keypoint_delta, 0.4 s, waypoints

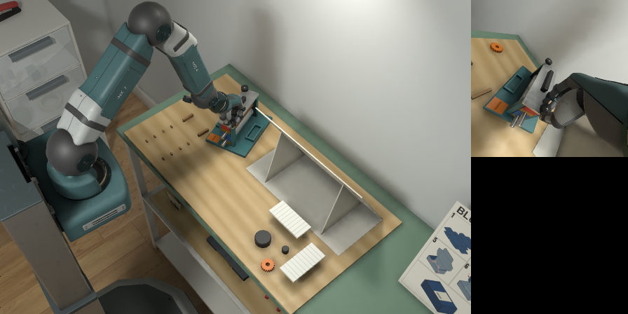R -43 1325 1195, 7 100 -5, 61 0 79, 15, tips 12 30 124, 21 60 125, 3 60 125. Base. Camera 1467, -2 78 62, 100 2 0

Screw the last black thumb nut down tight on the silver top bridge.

R513501487481500538469500509t507531487i498479491m501489495 B500500500
